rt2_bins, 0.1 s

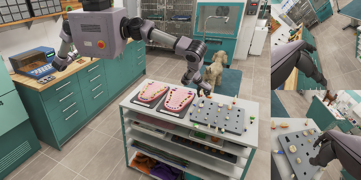R 241 -625 174, 0 1 -100, 34 -94 0, 23, tips 15 19 124, 23 71 126, 5 43 74, -11 40 67, -27 38 59. L 445 380 297, 0 0 -100, -100 0 0, 96, tips 15 12 123, 26 -105 124, 5 -106 125, -16 -106 122, -40 -102 103. Base. Camera -958 -610 922, 79 33 -52, 36 -93 -5

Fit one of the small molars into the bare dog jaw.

0 113 113 121 127 128 113 188 128 129 128 128 130 128 128 128 128 128 128 128 128 128 128 128 128 128 128 128 128 0 128 128 128 128 128 128 128 128 128 128 128 128 128 128 128 128 128 128
